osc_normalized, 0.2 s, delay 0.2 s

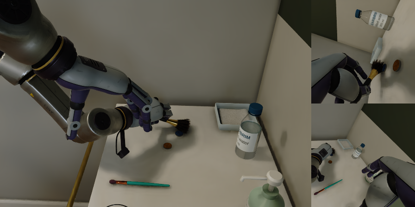R 568 -223 1033, 0 0 -100, 100 0 0, 106, tips 16 -12 136, 28 115 137, 6 116 138, -18 116 134. L 775 35 800, 46 56 -69, -87 15 -46, 11, tips 20 -45 136, 25 -81 138, 6 -64 136, -11 -24 77. Camera 492 -634 1360, 31 76 -57, 93 -38 0

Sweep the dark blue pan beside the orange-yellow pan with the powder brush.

[0.000, 0.000, 0.000, 0.000, 0.000, 0.000, -1.00, 0.000, 0.000, 0.000, 0.000, 0.000, 0.000, 0.000, 0.000, 0.000, 0.000, 0.000, 0.000, -0.102, -0.059, -0.001, 0.000, 0.000, 0.000, 1.00, 0.000, 0.000, 0.000, 0.000, 0.000, 0.000, 0.000, 0.000, 0.000, 0.000, 0.000, 0.000]
